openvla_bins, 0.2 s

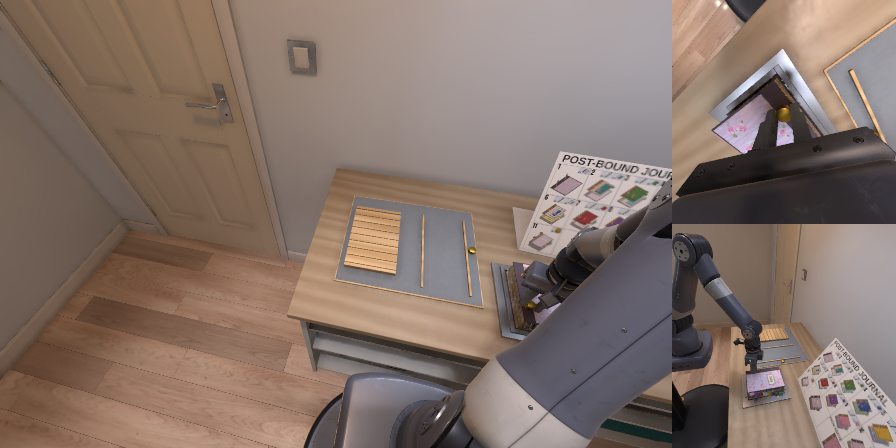R 472 192 683, 1 64 77, -84 -41 35, 21. Base. Camera 731, 0 -64 -77

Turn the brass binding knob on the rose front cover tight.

128 128 128 128 128 129 84 128 128 128
